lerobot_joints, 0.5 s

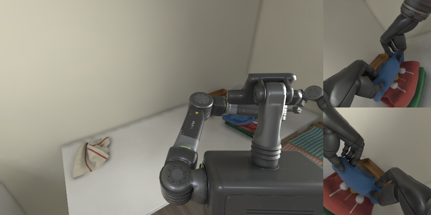R joints 83 60 -47 88 104 -56 -28, 639 -277 132, 28 31 -91, 62 66 42, 3, tips 19 36 125, 20 54 126, 9 53 128, -13 48 122, -28 49 109. L joints 119 -14 -93 82 43 -94 98, 565 -188 132, 42 2 -91, -91 -3 -42, 3, tips 18 -38 124, 19 -58 126, 4 -53 126, -12 -47 120, -27 -49 110. Torso joints 116. Base. Camera -252 226 675, 86 7 -51, 5 -100 -5
{"right_j1.pos": 83.4, "right_j2.pos": 59.9, "right_j3.pos": -47.3, "right_j4.pos": 88.3, "right_j5.pos": 104.0, "right_j6.pos": -55.9, "right_j7.pos": -28.4, "right_grip.pos": 3, "right_thumb_x.pos": 18.6, "right_thumb_y.pos": 35.7, "right_thumb_z.pos": 124.6, "right_index_x.pos": 20.4, "right_index_y.pos": 54.5, "right_index_z.pos": 126.1, "right_middle_x.pos": 8.7, "right_middle_y.pos": 53.2, "right_middle_z.pos": 127.6, "right_ring_x.pos": -12.8, "right_ring_y.pos": 47.9, "right_ring_z.pos": 121.5, "right_little_x.pos": -27.8, "right_little_y.pos": 49.4, "right_little_z.pos": 109.5, "left_j1.pos": 119.5, "left_j2.pos": -13.9, "left_j3.pos": -93.2, "left_j4.pos": 82.3, "left_j5.pos": 42.5, "left_j6.pos": -94.5, "left_j7.pos": 97.6, "left_grip.pos": 3, "left_thumb_x.pos": 18.3, "left_thumb_y.pos": -37.7, "left_thumb_z.pos": 123.8, "left_index_x.pos": 19.1, "left_index_y.pos": -57.7, "left_index_z.pos": 126.1, "left_middle_x.pos": 4.2, "left_middle_y.pos": -53.3, "left_middle_z.pos": 125.9, "left_ring_x.pos": -11.8, "left_ring_y.pos": -47.3, "left_ring_z.pos": 120.3, "left_little_x.pos": -27.4, "left_little_y.pos": -49.1, "left_little_z.pos": 109.6, "t1.pos": 115.5, "forward.pos": 0.0, "left.pos": 0.0, "turn_left.pos": 0.0}

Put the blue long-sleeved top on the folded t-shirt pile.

{"right_j1.pos": 78.3, "right_j2.pos": 62.8, "right_j3.pos": -46.1, "right_j4.pos": 90.5, "right_j5.pos": 106.5, "right_j6.pos": -52.4, "right_j7.pos": -31.8, "right_grip.pos": 0, "right_thumb_x.pos": 20.2, "right_thumb_y.pos": 73.8, "right_thumb_z.pos": 105.3, "right_index_x.pos": 19.2, "right_index_y.pos": 32.9, "right_index_z.pos": 116.1, "right_middle_x.pos": 4.8, "right_middle_y.pos": 37.6, "right_middle_z.pos": 119.7, "right_ring_x.pos": -12.6, "right_ring_y.pos": 47.9, "right_ring_z.pos": 121.6, "right_little_x.pos": -27.7, "right_little_y.pos": 49.3, "right_little_z.pos": 109.5, "left_j1.pos": 115.4, "left_j2.pos": -15.6, "left_j3.pos": -93.3, "left_j4.pos": 82.9, "left_j5.pos": 37.9, "left_j6.pos": -96.7, "left_j7.pos": 99.0, "left_grip.pos": 0, "left_thumb_x.pos": 19.6, "left_thumb_y.pos": -71.1, "left_thumb_z.pos": 106.1, "left_index_x.pos": 19.7, "left_index_y.pos": -34.9, "left_index_z.pos": 116.0, "left_middle_x.pos": 4.9, "left_middle_y.pos": -41.0, "left_middle_z.pos": 119.8, "left_ring_x.pos": -11.2, "left_ring_y.pos": -45.6, "left_ring_z.pos": 119.6, "left_little_x.pos": -27.3, "left_little_y.pos": -49.0, "left_little_z.pos": 109.5, "t1.pos": 116.0, "forward.pos": -0.1, "left.pos": 0.0, "turn_left.pos": 0.0}
